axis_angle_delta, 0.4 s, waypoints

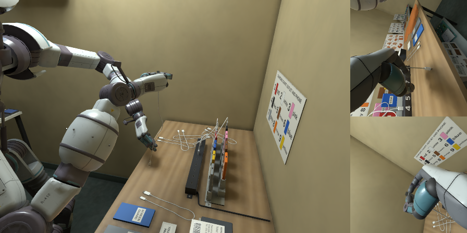R 627 62 502, 16 99 -1, 99 -16 -1, 2, tips 24 42 133, 27 73 135, 8 56 79. L 597 114 98, 62 -18 -77, 8 98 -17, 10, tips 21 -36 153, 23 -80 155, 9 -55 93. Base. Camera 611 -797 718, 9 89 -44, 100 -10 2

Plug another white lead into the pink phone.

right position: 0.0 0.0 0.0; gripper: 0.0; thumb: 0.1 0.7 -0.3; index: 0.1 -0.7 -0.4; middle: 0.0 0.0 0.0
left position: -4.3 -1.5 -3.5; rotation: 0.35 0.87 0.35 10.7; gripper: 1.0; thumb: 0.0 0.1 0.0; index: 0.0 -0.1 0.0; middle: 0.0 0.0 0.0
base: 0.0 0.0 0.0
